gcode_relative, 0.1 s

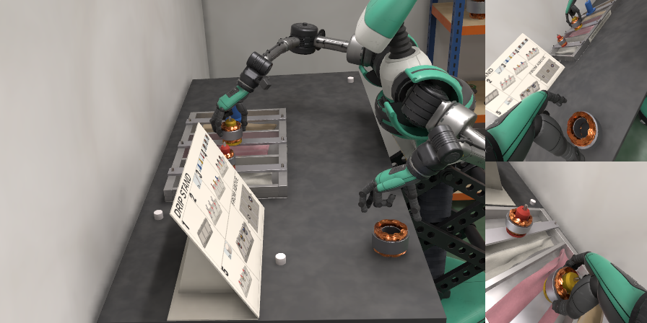R 606 -30 92, 3 -3 -100, 95 30 2, 61, tips 16 10 125, 24 86 126, 7 86 125, -10 43 56, -22 42 51. L 239 515 107, 1 0 -100, -87 49 -1, 96, tips 15 12 123, 24 -104 125, 6 -106 125, -10 -41 66, -22 -39 60. Base. Camera 539 1632 845, 2 -89 -46, -100 1 -7

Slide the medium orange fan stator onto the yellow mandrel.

T1 G91 G1 X0.0 Y0.0 Z0.0 A0.0 B0.0 C0.0 S59.6
T1 M100 (thumb) -0.5 -10.5 1.0
T1 M100 (index) 0.5 4.6 -0.1
T1 M100 (middle) 0.0 6.6 1.0
T2 G91 G1 X0.0 Y0.0 Z0.0 A0.0 B0.0 C0.0 S95.6
